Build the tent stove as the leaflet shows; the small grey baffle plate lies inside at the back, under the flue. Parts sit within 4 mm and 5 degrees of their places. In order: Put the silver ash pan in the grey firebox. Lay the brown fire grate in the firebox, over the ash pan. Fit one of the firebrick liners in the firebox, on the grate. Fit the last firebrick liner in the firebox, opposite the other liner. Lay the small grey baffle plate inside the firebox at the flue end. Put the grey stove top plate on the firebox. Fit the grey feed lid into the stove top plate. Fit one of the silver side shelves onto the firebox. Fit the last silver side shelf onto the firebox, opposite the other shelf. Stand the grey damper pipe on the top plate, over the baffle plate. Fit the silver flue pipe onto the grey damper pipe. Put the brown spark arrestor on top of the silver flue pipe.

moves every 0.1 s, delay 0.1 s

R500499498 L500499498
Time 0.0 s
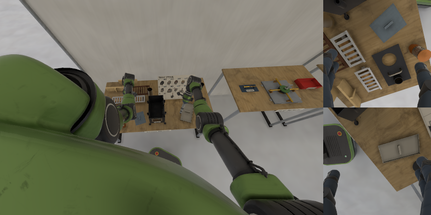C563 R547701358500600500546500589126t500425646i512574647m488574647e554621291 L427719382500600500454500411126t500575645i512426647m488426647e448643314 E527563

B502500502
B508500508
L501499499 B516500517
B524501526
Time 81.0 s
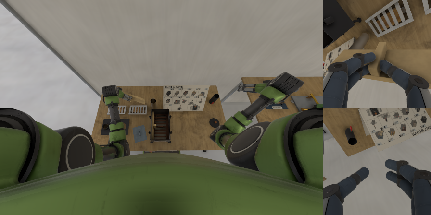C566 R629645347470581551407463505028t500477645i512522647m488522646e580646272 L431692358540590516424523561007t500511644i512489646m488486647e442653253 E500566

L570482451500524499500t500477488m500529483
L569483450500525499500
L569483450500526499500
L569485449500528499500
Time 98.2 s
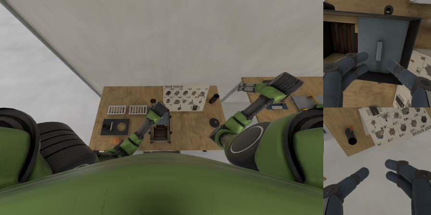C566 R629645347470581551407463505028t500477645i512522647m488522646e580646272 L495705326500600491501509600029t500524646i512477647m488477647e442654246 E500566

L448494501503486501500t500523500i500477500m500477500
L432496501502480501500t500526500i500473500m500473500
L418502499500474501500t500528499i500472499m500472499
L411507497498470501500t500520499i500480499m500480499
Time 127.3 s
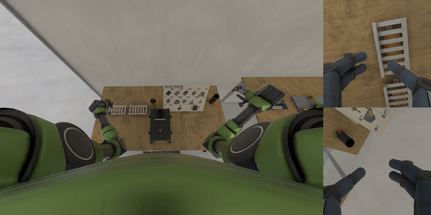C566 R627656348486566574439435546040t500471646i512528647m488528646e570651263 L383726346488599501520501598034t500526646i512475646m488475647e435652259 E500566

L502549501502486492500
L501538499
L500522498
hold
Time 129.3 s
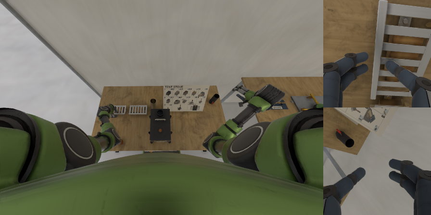C566 R627656348486566574439435546040t500471646i512528647m488528646e571651263 L384752346500600501499499600029t500523645i512477646m488477646e427649270 E500566

hold
Li500500499
Lt500501501
Lt500496500i500506499m500504500
Li500505500
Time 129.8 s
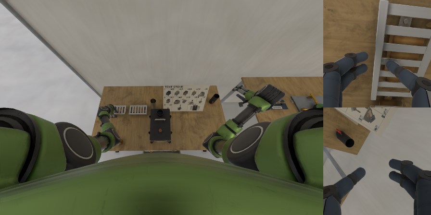C566 R627656348486566574439435546040t500471646i512528647m488528646e570651263 L383752347500600502499498600031t500524645i512476647m488476646e427649270 E500566

Lt500496500m500504500
L500501499500500500500t500496500i500504500m500504500
Lt500496500i500505500m500504500
Lt500496500m500504500
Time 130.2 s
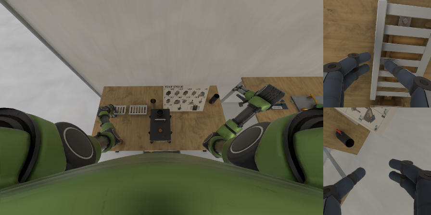C566 R627656348486566574439435546040t500471646i512528647m488528646e570651263 L383752347500600502499498600022t500520645i512482646m488481646e427649270 E500566

Lt500496500i500504500m500504500
Lt500496500i500499500m500505500
Lt500496500i500499500m500499500
Lt500496501m500499500
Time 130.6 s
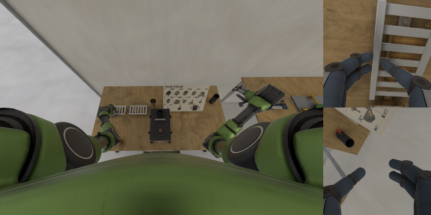C566 R627656348486566574439435546040t500471646i512528647m488528646e570651263 L383752347500600502499498600015t500516645i512484647m488484647e427649270 E500566

Lt500496501
Lt500496501
Lt500495500
Lt500494500
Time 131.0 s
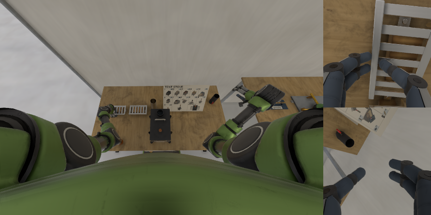C566 R627656348486566574439435546040t500471646i512528647m488528646e570651263 L383752347500600502499498600013t500512646i512482647m488482647e426649270 E500566

Lt500495497i500505498m500505498
Lt500485491i500515494m500515494
L500500499t500476484i500524489m500524489
Lt500474483i500525489m500525489
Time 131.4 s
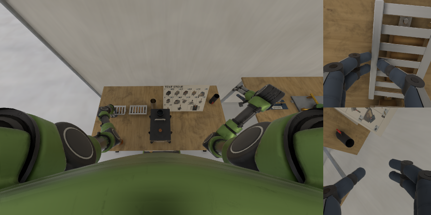C566 R627656348486566574439435546040t500471646i512528647m488528646e570651263 L383752347500600502499498600008t500508645i512482647m488482647e427649270 E500566

L500496499
L500491499
L500485499
L500478499
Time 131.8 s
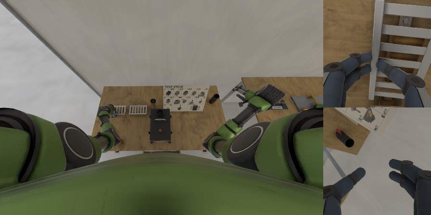C566 R627656348486566574439435546040t500471646i512528647m488528646e571651263 L384752346500600502499498600006t500507644i512484646m488484646e427649269 E500566

L500474499
L500473500
L500478499
hold
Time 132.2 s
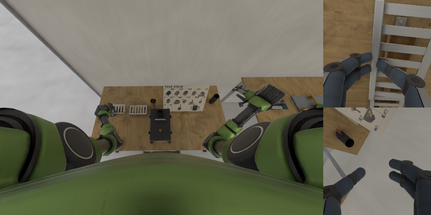C566 R627656348486566574439435546040t500471646i512528647m488528646e571651263 L384744346500600502499498600006t500507644i512484646m488484646e430651265 E500566

L500494499
hold
hold
hold
hold
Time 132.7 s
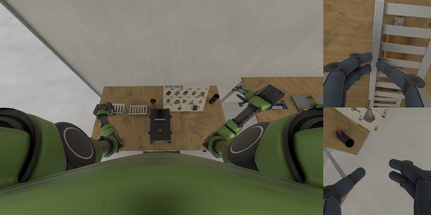C566 R627656348486566574439435546040t500471646i512528647m488528646e571651263 L384741346500600502499498600006t500507644i512484646m488484646e431651264 E500566

hold
L501499500
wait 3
L507493496498506500500
L516485492496513501500
L530473485494522501500
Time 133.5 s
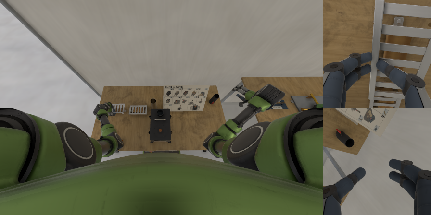C566 R627656348486566574439435546040t500471646i512528647m488528646e571651263 L384741346500600501500499600006t500507644i512484646m488484646e431651264 E500566

L541464481494528501500
L552455476496532501500
L557450473498533500500
L560447470499534500500
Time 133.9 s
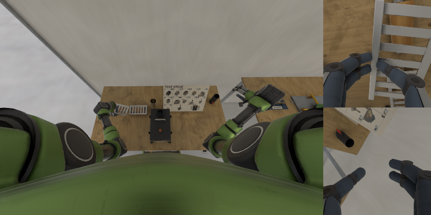C566 R627656348486566574439435546040t500471646i512528647m488528646e571651263 L396730341498600495529505596006t500507644i512484646m488484646e438653256 E500566

L560447469499534499500
L559449469500534499500t500475485m500524489
L557450469500534499500
L555453469500535499500
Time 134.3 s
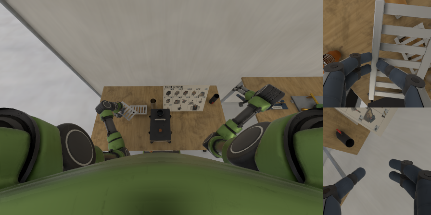C566 R627656348486566574439435546040t500471646i512528647m488528646e570651263 L416713332495600496563506577006t500507644i512484646m488484646e445653243 E500566

L552455469499535499500
L550460469499535499500
L547464470499535499500
L545474470499535499500
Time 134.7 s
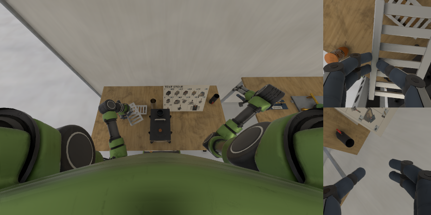C566 R627656348486566574439435546040t500471646i512528647m488528646e570651263 L433698322494600498588507547006t500507644i512484646m488484646e448652233 E500566

L542485472500534499500
L534509478500528499500
L524530484500520499500
L513540491499511499500
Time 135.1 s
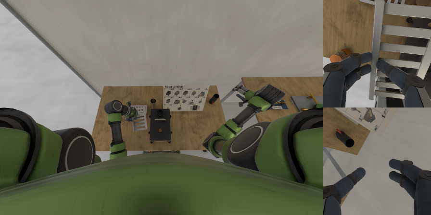C566 R627656348486566574439435546040t500471646i512528647m488528646e570651263 L448692313493600500599507510006t500507644i512484646m488484646e446651227 E500566

L505535495
L500522498
hold
hold
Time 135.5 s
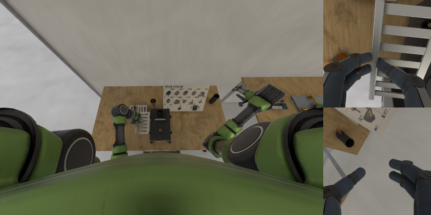C566 R627656349486566574439435546040t500471646i512528647m488528646e570651263 L451704311494600500600506500006t500507644i512484646m488484646e446651225 E500566

hold
hold
L500502499501500499500
L500505500
L500508499500500501500
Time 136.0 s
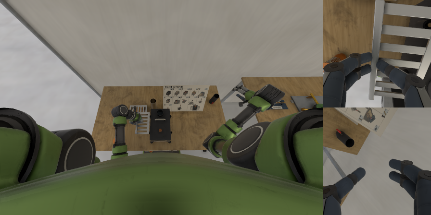C566 R627656348486566574439435546040t500471646i512528647m488528646e570651263 L451705311494600500600506500006t500507644i512484646m488484646e446651225 E500566

L500510500500500503500
L501512499500500505500
L501513499500500505500
L501514499
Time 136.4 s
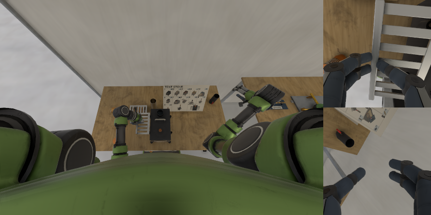C566 R627656348486566574439435546040t500471646i512528647m488528646e570651263 L451708311491600500600509500006t500507644i512484646m488484646e445651224 E500566

L500514499t500476486i500524489
L500515499
L500513499
L500509499
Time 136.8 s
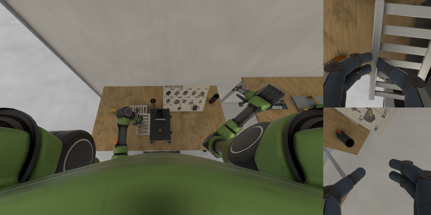C566 R627656348486566574439435546040t500471646i512528647m488528646e570651263 L451713311488599500599512500006t500507644i512484646m488484646e444651224 E500566

hold
L499501499
L499500499500500501500
hold
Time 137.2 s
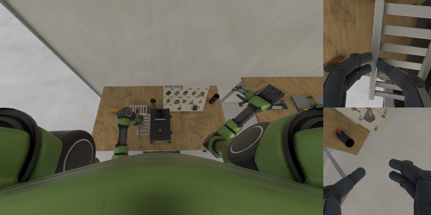C566 R627656349486566574439435546040t500471646i512528647m488528646e570651263 L452716311489599500599511500006t500507644i512484646m488484646e444651225 E500566

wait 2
Lt500488494i500513495m500513495
L500498499t500501500i500501500m500501500
Lt500502500i500499500m500499500
L500495499t500502500i500497500m500497500
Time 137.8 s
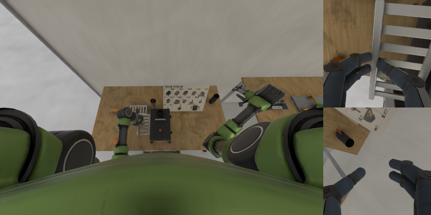C566 R627656349486566574439435546040t500471646i512528647m488528646e570651263 L452716311488599500599512500007t500508644i512484647m488484647e444651225 E500566

L499487499t500503500i500496500m500496500
L499477499t500512500i500492499m500492499
L499472499t500515501i500492500m500492500
L500472499i500496500m500496500
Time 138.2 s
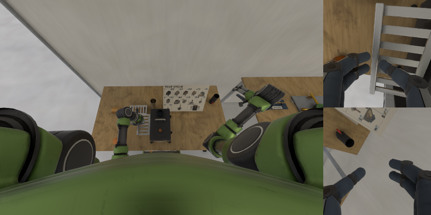C566 R627656348486566574439435546040t500471646i512528647m488528646e570651263 L452713311488599500599512500014t500511644i512480647m488480647e444651224 E500566

L500480499t500507501
hold
hold
Lt500501500
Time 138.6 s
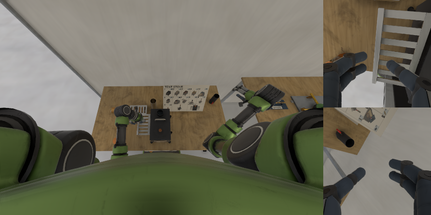C566 R627656349486566574439435546040t500471646i512528647m488528646e570651263 L452705311488599500599512500033t500525645i512475647m488475647e444651224 E500566

hold
hold
L491499510503505503500t500501500
L482498522507511507500
L470498539511520512500
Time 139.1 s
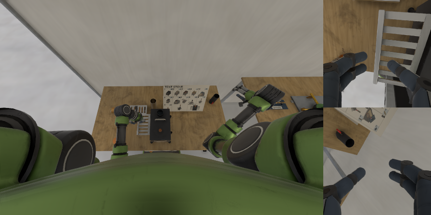C566 R627656349486566574439435546040t500471646i512528647m488528646e570651263 L451705311487599501599513500034t500526645i512475647m488475647e444651225 E500566

L462500550512528516500
L461507554509535518500
L466514552505539517500
L474520544499541514500
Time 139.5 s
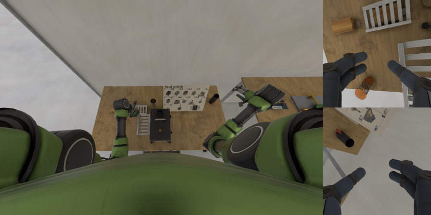C566 R627656349486566574439435546040t500471646i512528647m488528646e570651263 L438706329473594521590532470035t500527645i512475647m488475647e444653235 E500566

L481523537495543510500
L487524530492543508500
L491525526491544506500
L497526521490544504500
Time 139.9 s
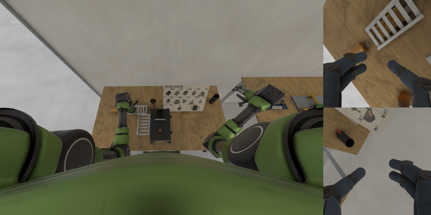C566 R627656348486566574439435546040t500471646i512528647m488528646e570651263 L432713342474592529560539430035t500527645i512475647m488475647e443654250 E500566

L502529517489543501500
L509535511486541496500
L514542506483537492500
L515550501484527491500
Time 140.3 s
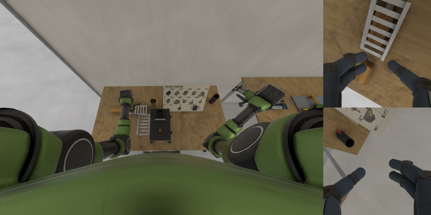C566 R627656348486566574439435546040t500471646i512528647m488528646e570651263 L433724347488596526519528406035t500527645i512475647m488475647e442652263 E500566

L514554498487517492500
L509548496
L504537497
L501522497
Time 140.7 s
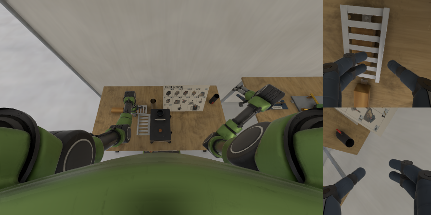C566 R627656348486566574439435546040t500471646i512528647m488528646e570651263 L438740347500599513501513401035t500527645i512475647m488475647e442649277 E500566

hold
hold
L499500499
hold
hold
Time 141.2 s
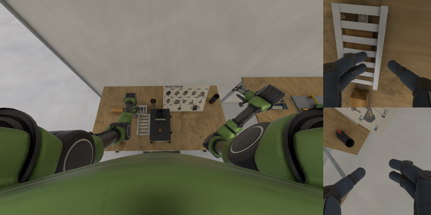C566 R627656348486566574439435546040t500471646i512528647m488528646e570651263 L438745346500599513501513401035t500527645i512475647m488475647e442648280 E500566

hold
L499506499
L499513499t500495499i500503499m500503499
L499519499499500500500t500498500i500502500m500502500
L499519500t500494499i500504499m500504499
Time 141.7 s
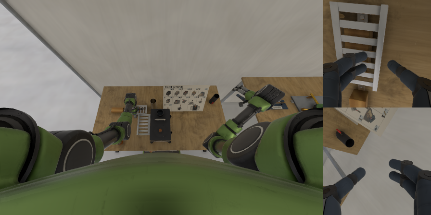C566 R627656348486566574439435546040t500471646i512528647m488528646e570651263 L438746346500599513501513401035t500527645i512475647m488475646e441647281 E500566

L500513499t500501500i500500501m500500501
L500506499
Lt500502501
hold
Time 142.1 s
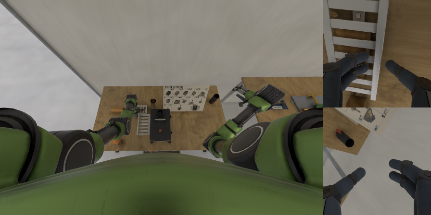C566 R627656348486566574439435546040t500471646i512528647m488528646e570651263 L438752346500599512501512401030t500524645i512477647m488477647e441645286 E500566

hold
hold
Lt500494500i500506500m500506500
hold
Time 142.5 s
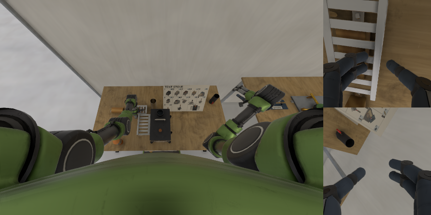C566 R627656348486566574439435546040t500471646i512528647m488528646e570651263 L438752346500599512501512401031t500524646i512477647m488477647e441645287 E500566

Lt500494500i500506500m500506500
Lt500494500i500506500m500506500
Lt500494500i500506500m500506500
Lt500494500i500507500m500506500
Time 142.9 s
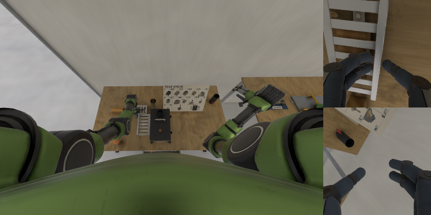C566 R627656348486566574439435546040t500471646i512528647m488528646e570651263 L438752347500599512501512401016t500516646i512483647m488484647e441645286 E500566

Lt500494499i500507499m500506499
Lt500500499i500507499m500506499
Li500504499m500501499
Lt500487494i500509496m500510496
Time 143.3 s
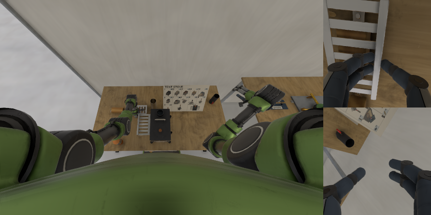C566 R627656348486566574439435546040t500471646i512528647m488528646e570651263 L438752346500599512501512401010t500515646i512488647m488488647e441645286 E500566

Lt500474487i500516492m500517492
Lt500467481i500522489m500523488
L499497500t500469482
L499493500t500471483i500523489m500524488
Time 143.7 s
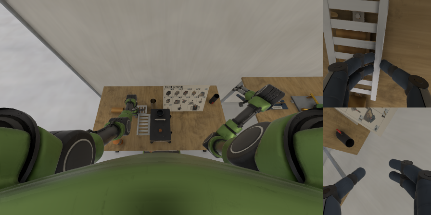C566 R627656348486566574439435546040t500471646i512528647m488528646e570651263 L438752346500599512501512401006t500512645i512489646m488489646e441645286 E500566

L499486500
L500478499i500523488
L500474498
L500472499
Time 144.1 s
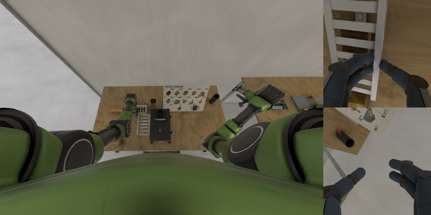C566 R627656348486566574439435546040t500471646i512528647m488528646e570651263 L438748346500599512501512401006t500511644i512489647m488489647e441646283 E500566

L500478499
hold
hold
L499498500
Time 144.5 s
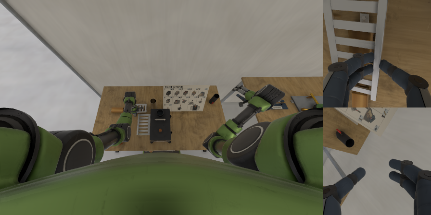C566 R627656348486566574439435546040t500471646i512528647m488528646e570651263 L438741346500599512501512401006t500511644i512489647m488489647e442648279 E500566

hold
hold
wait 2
L499492505503494500500
L498484512505487501500t500473484i500524487m500525486
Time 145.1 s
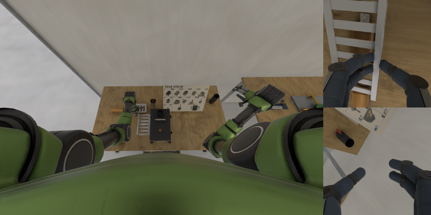C566 R627656348486566574439435546040t500471646i512528647m488528646e570651263 L438741346500599512501512401006t500511644i512489647m488489647e442648278 E500566

L499474519506478501500
L501467521506472501500
L507462518505467500500
L513460513503465500500
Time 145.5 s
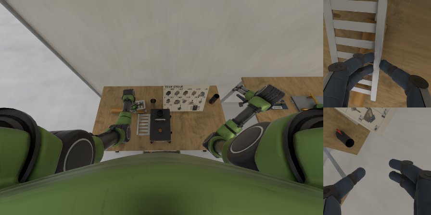C566 R627656348486566574439435546040t500471646i512528647m488528646e570651263 L438734352496598517521517404005t500511644i512489647m488489647e441648278 E500566

L520459508502465499500
L525458503501465499500
L533457497501466499500
L540456491500466500500
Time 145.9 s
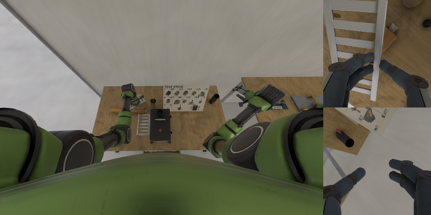C566 R627656348486566574439435546040t500471646i512528647m488528646e570651263 L442723356490598517553520418005t500511644i512489647m488489647e442649275 E500566

L550457485500469500500
L558458480500472499500
L566461474500476499500
L570464470500479499500
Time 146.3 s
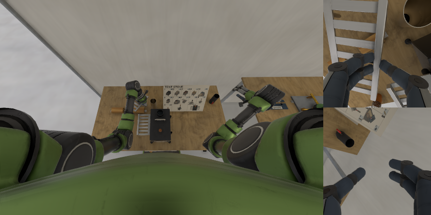C566 R627656348486566574439435546040t500471646i512528647m488528646e570651263 L459707352484598512582520446005t500511644i512489647m488489647e445651269 E500566

L573468466499483499500t500473486i500525487
L574471464500485499500
L574473463500486500500
L574475462500487500500
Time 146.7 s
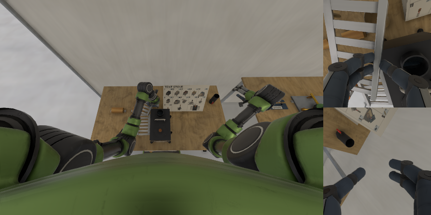C566 R627656348486566574439435546040t500471646i512528647m488528646e570651263 L482695342482598508592520465006t500511644i512489647m488489647e449652263 E500566

L573479461500487500500
L573482460500487499500
L574488460500487499500
L575494459500487499500
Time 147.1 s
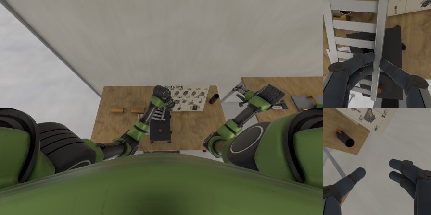C566 R627656348486566574439435546040t500471646i512528647m488528646e570651263 L507688329480598505596520479006t500511644i512489647m488489647e453652262 E500566

L574505459500487499500
L570517461500487499500
L556533468500490499500
L539545478501493499500
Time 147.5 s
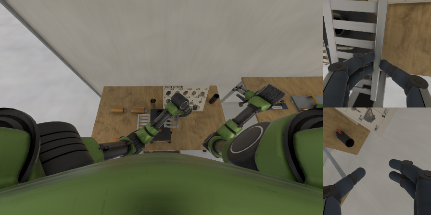C566 R627656348486566574439435546040t500471646i512528647m488528646e570651263 L532689316480598502598520494006t500511644i512489647m488489647e461651262 E500566

L519546488
L506537496
L499523499
L498511500
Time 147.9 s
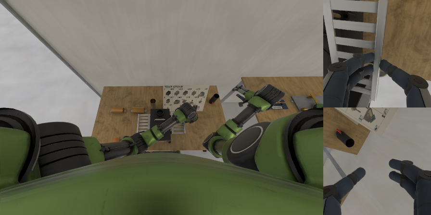C566 R627656348486566574439435546040t500471646i512528647m488528646e570651263 L542703310480598501598520500006t500511644i512489647m488489647e464650261 E500566

hold
L499500500500500500500
hold
hold
